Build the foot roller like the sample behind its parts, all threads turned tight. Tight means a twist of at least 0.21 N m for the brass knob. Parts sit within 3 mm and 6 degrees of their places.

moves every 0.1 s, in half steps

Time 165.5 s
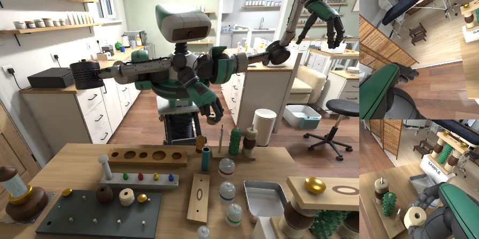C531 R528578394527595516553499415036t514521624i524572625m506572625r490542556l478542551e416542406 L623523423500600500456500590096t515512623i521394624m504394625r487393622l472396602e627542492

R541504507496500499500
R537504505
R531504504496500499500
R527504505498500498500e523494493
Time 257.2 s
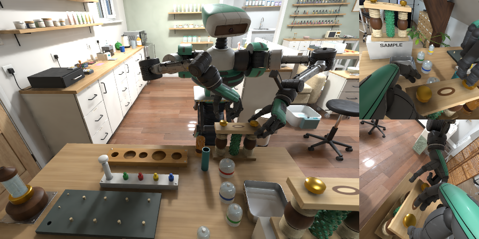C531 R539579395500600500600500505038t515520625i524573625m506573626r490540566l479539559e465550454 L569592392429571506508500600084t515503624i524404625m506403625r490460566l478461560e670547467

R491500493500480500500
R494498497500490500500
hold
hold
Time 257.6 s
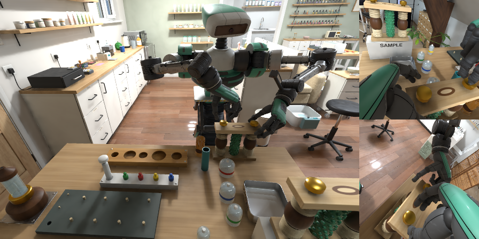C531 R538579394500600500599500512038t515520625i524573625m506573626r490540566l479539559e467549453 L569592392429571506508500600084t515503624i524404625m506403625r490460566l478461560e670547467

hold
R502504502500486500500 L506502503500498500500t500498500i500503500m500503500
R502510502500472500500 L513506504500496500500t500495500i500505500m500505500
R504514501500466500500 L512506502500496500500i500505500m500505500
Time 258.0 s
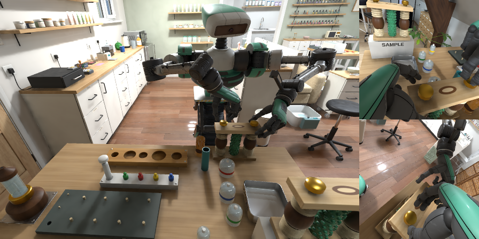C531 R538580394500600500597500524038t515520625i524573625m506573626r490540566l479539559e469550451 L571593392429571505506500600077t515499625i523407625m506407625r490460566l478461560e671547468

R504512501500466500500 L506502501t500496500i500505500m500505500
R502512504500468500500 Lt500496500i500505500m500505500
R500512502500470500500 Lt500496500i500505500m500505500
R500518502500480502500 Lt500496500i500505500m500505500
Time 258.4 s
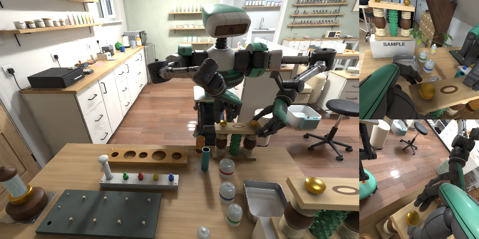C531 R539582395501600500590500544038t515520625i524573625m506573626r490540566l479539559e475551449 L571593392429571504506500600067t515495625i523413625m506413625r490460566l478461560e671548469

R502522502 Lt500496500i500505500m500505500
R500524502500498500500 Lt500496500i500505500m500505500
R498520500 Lt500496500i500505500m500505500
R498516500 Lt500496500i500501500m500505500
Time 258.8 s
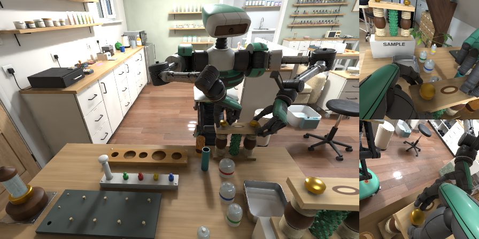C531 R539587395500600500589500546038t515520625i524573625m506573625r490540566l479539559e476554448 L571593392429571504506500600057t515490625i523419625m506418625r490460566l478461560e671548469

R500510500 Lt500496500i500499500m500499500
Lt500499500i500501500m500501500
Lt500490499i500507500m500506499r500500498l500500499
Rt500501500 Lt501479497i499513499m500513497r500500497l501500497
Lt502472495i499515498m500516496r500500497
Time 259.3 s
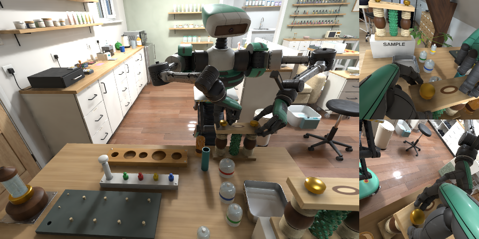C531 R539587395500600500589500546038t515520625i524573625m506573625r490540566l479539559e476554448 L571593392429570504506500600053t515488624i524419625m506419625r490460564l479461558e671548469

Rt500503500i500498500m500497500 Lr500500497l501499497
R498494500t500505500i500496500m500495500 Lt502471494i499516497m500516496r500500497
R498486500i500496500 Lr500500497l501500498
R498490500t500505500i500496500m500495500 Li499516498r500500497l500500498
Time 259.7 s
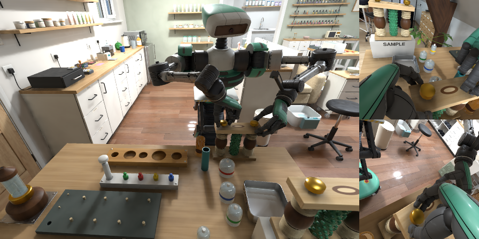C531 R538586395500600500589500546031t515524625i524570625m506569625r490540566l479539559e476554448 L571593392429570504506500600052t515488624i524420625m506420625r490460561l479460555e671548469

R500500502t500505500i500496500m500495500
Rt500505500i500496500m500495500 Lt502470494i499515498r500499497l500500498
Rt500500499i500496500m501500500
Ri500495500m500501500 Ll500499498
Rt500503499i499500500m500498499
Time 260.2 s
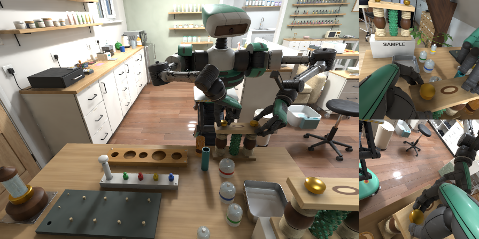C531 R539586395500600500589500546025t515525624i524565626m506566626r490540566l479539559e476554448 L571593392429570504506500600052t515487625i524420625m506420625r490459557l479460552e671548469

R498502500t501513498i499497499m499493498r500500499l500500499 Lr499499499
R498502500500506500500t502520496i499494498m500491497r500500497l500500497
R500502498500544502500t501516496m500492497l501500497
R500502498498584502500t502517495i499492498m500491497r500500497 Lr500498499l500499499
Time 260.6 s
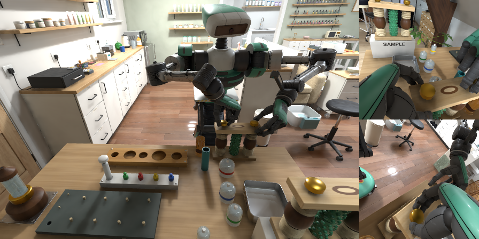C531 R538586395499600500596501528022t515528624i524565625m506565625r490540563l479539557e473554449 L571593392429570504506500600052t515487625i524420625m506420625r490458557l478459551e671548469

R500500498498606500500t502519494i498491497m499490496r500500497l501501498
R500500498498610498500t502521493i498490497m499489496l500501498
R500498498498610498500t502523492i498488496m500488495r500500497l500500498
R500498498498610498500l500500498
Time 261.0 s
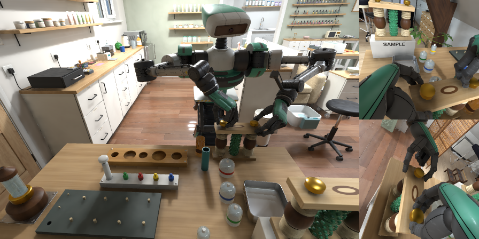C531 R538587395499600500589501454021t516529624i524565625m506564625r490540560l479540554e458553458 L571593392429570504506500600052t515487625i524420625m506420625r490457556l478458551e671548469

R502498498500610498500m500489496r500501497l500501498
R502498498500610498500l500501498
R502500498498610498500
R502500498498610500500r499501498l500501499
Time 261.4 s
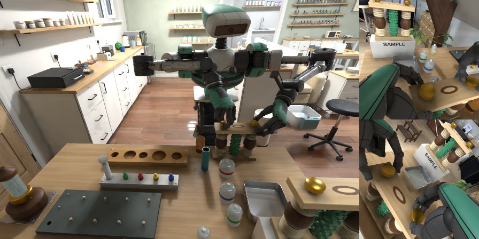C531 R538587395500600501540500409021t515528624i524564625m506564625r490541558l479541552e456547460 L571593392429571504506500600052t516487625i524420625m506420625r490457556l478458551e671548469

R502500498500612500500
R501500496500612500500
R502502498500612500500
R500502500500612500500
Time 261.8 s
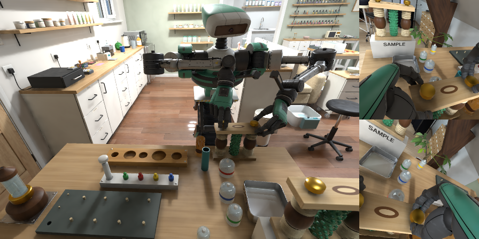C531 R538587394501600500456500410021t513528624i524564625m506564625r490542556l478542551e469544452 L571593392429571504506500600052t516487625i524420625m506420625r490457556l478458551e671548469

R500502500500612502500
R500504502502612502500
R500504502502610502500t505524492i498490497r500501499
R500504502502604500500
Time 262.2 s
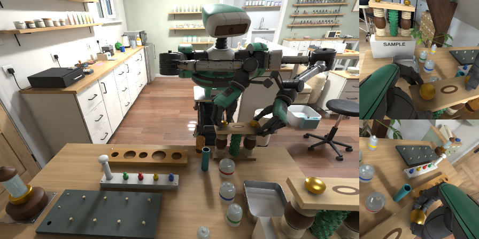C531 R538587394501600499409500458021t513529624i524564625m506564625r490542556l478542551e488543446 L571593392429571504506500600052t516487625i524420625m506420625r490457556l478458551e671548469

R500502502500568502500
R500502502502530500500
R498502502
hold
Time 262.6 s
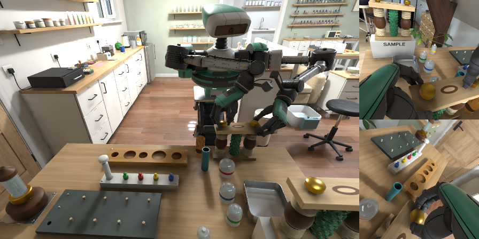C531 R538587394500600499401500487021t514529624i524564625m506564625r490543556l478542551e495537446 L571593392429570504506500600052t516487625i524420625m506420625r490457556l478458551e671548469

R500500500500500500500
hold
Rt506523492i498489496
hold
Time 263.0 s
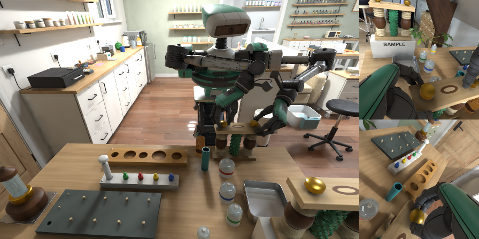C531 R538587394500600498401500487021t514528624i524564625m506564625r490543556l478542551e495537446 L571593392429570504506500600052t516487625i524420625m506420625r490457556l478458551e671548469

Rt505520494i498490497m500490496
R500500500504500499500t501509498i499496499m500496498
Rt499500500i500501500m500501500e506490501
R500502502504500501500t499499500i500501500m500501500
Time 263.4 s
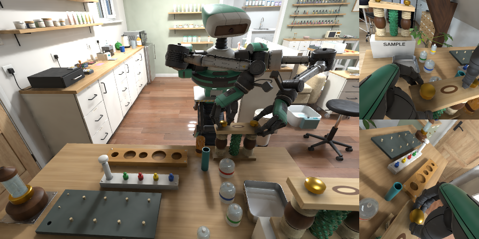C531 R538587394500600499401500487023t514527624i524565625m506565625r490543556l478542551e496536446 L571593392429571504506500600052t516487625i524420625m506420625r490457556l478458551e671548469

R500502502502498502500t500499500i500502500m500502500e507482507
R502500500502464500500t500498500i500502500m500502500e488456516
R502496500502424500500t500496500i500504500m500505500r500500501e455444526
R500496500502398500500t500494500i500506500m500508500r500497503l500498504
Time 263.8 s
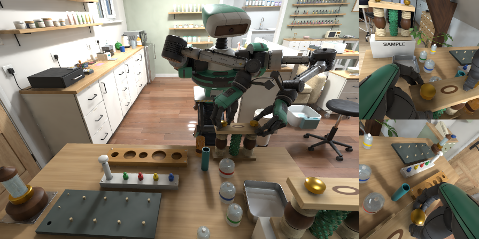C531 R538588394500600501411500455030t514524624i524569625m506569625r490542556l478542551e493529449 L571593392429570504506500600052t516487625i524420625m506420625r490457556l478458551e671548469

R500496502500390500500t501495500m500506500r500498506l500499503
R500496500500390500500m500503500r500499504l501498506
R500494500500392502500t501499500r500500503l501499504
R500494500500392502500r500500502l501499504
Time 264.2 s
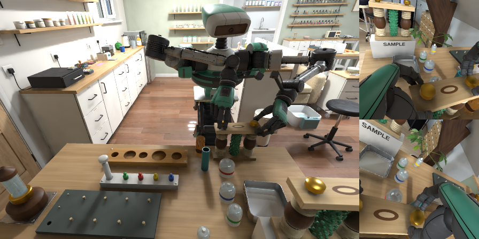C531 R539587394498600501468500405038t515520624i524573625m506574625r490540562l479539557e474528455 L571593392429570504506500600052t516487625i524420625m506420625r490457556l478458551e671548469

R500496502500390500500r500500502e412528536
R498498500500390500500r500500502
R498498500502392500500r500500502l500500501
R498500500502394500500r500500502
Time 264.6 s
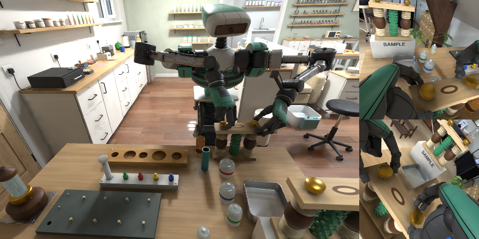C531 R539586395498600500544501410039t515520624i524573625m506574625r490540564l479539559e459534461 L571593392429570504506500600052t516487625i524420625m506420625r490457556l478458551e671547469

R498498500502398498500r500500502
R498498500502400498500
R498498500502402498500
R500500502502398500500
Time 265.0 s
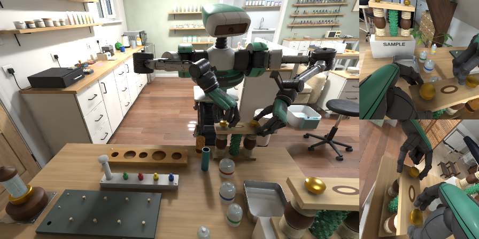C531 R538586395499600499592500460039t515520624i524573625m506574625r490540566l478539560e456544461 L571593392429571504506500600052t516487625i524420625m506420625r490457556l478458551e671547469

R500500502502394500500
R500498502502390500500
R500498502502390500500
R501498504502410500500
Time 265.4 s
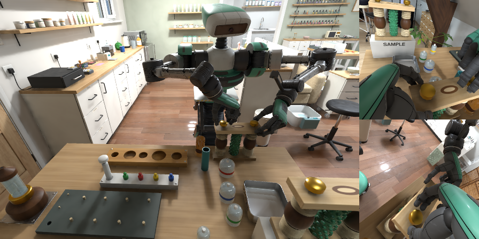C531 R538585395501600499594500534039t515520624i524573625m506574625r490540566l478539560e469551451 L571593392429571504506500600052t516488625i524420625m506420625r490457556l478458551e671547469

R501500504500450500500
hold
R498498502500498502500
hold
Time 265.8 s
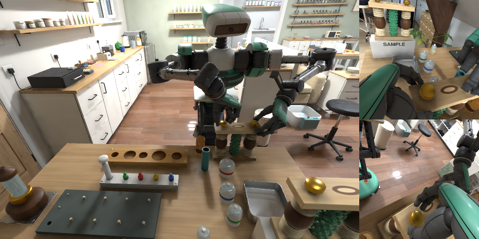C531 R538585395501600499589500546039t515520624i524573625m506574625r490540566l478539560e475551449 L571593392429571504506500600052t516487625i524420625m506420625r490457556l478458551e671547469

hold
Rt500505500i500496500m500495500
R498500498
Rt500505500i500496500m500495500
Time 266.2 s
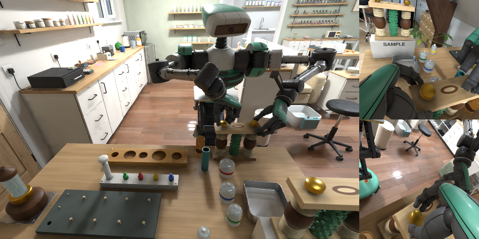C531 R538585395500600499589500546031t515524624i524570625m506570625r490540566l478539560e475551449 L571593392429570504506500600052t516487625i524420625m506420625r490457556l478458551e671547469

Rt500504500i500496500m500495500
Rt500504500i500496500m500495500
Rt500499500i500496500m500495500
Ri500495500m500500499
Ri500495500
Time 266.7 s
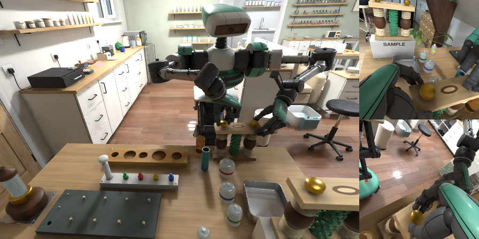C531 R538585395500600499589500546026t515524625i524564626m506566625r490540566l478539560e475551449 L571593392429570504506500600052t516487625i524420625m506420625r490457556l478458551e671547469

Rt500502500i499500500m500498499
R498502500t500510498i499497499m500494499r500500499l500500499
R498502500500520500500t501515497i499494498m500492498r500500497l501500497
R500502498500560500500t501516496i499492497m500491497
R500500498498594500500t502518495i498492497m500490496r500500497l501501497
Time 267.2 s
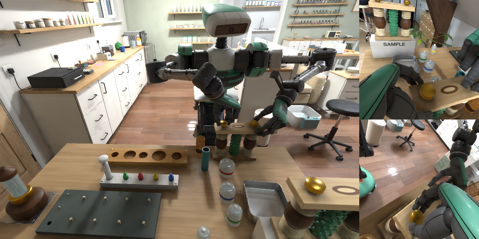C531 R538586395499600500595501530022t515527624i524563625m506565625r490540564l479539557e471552451 L571593392429570504506500600052t516487625i524420625m506420625r490457556l478458551e671547469

R500500498498608500500t502519494i498491497m499489496r500500497l501501497
R500498498498610498500t502521493i498490497m499488495
R500498498498610498500t502522493i498489496m499487495r500500497l500500498
R500498498498612498500l500500498
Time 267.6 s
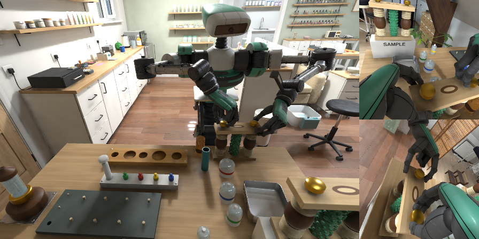C531 R538586395499600500590501456021t516528624i524563625m506565625r490540560l479540554e457549459 L571593392429570504506500600052t516487625i524420625m506420625r490457556l478458551e671547469

R500498498498610498500t501521493r500501497l500500498
R500498498498610498500
R502498498498610498500r500501498l500501498
R502498498498612498500
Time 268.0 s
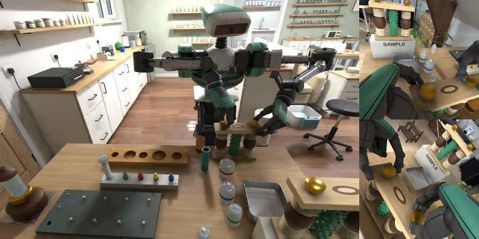C531 R539587395499600500533501406021t516528624i523563625m505564625r490541557l479540552e457542460 L571593392429570504506500600052t516487625i524420625m506420625r490457556l478458551e671547469

R500498498500612498500
R500498500500612500500i499490497r499501499l500501499
R500498500500610500500
R500500502498610500500
